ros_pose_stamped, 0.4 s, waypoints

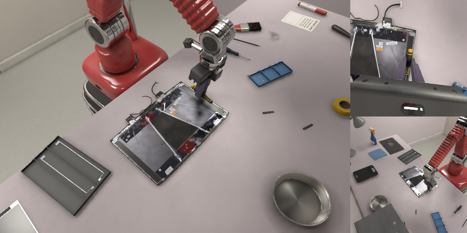R 439 59 35, -18 1 -98, 3 100 0, 17. Camera 797 -412 720, -43 39 -82, 74 67 -6
pose: {position: {x: 0.4389, y: 0.0587, z: 0.0347}, orientation: {x: -0.014, y: -0.996, z: -0.001, w: 0.092}}
gripper: {position: 0.0170}

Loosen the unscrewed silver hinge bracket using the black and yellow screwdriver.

pose: {position: {x: 0.4452, y: 0.0586, z: 0.0330}, orientation: {x: -0.015, y: -0.996, z: -0.001, w: 0.091}}
gripper: {position: 0.0005}
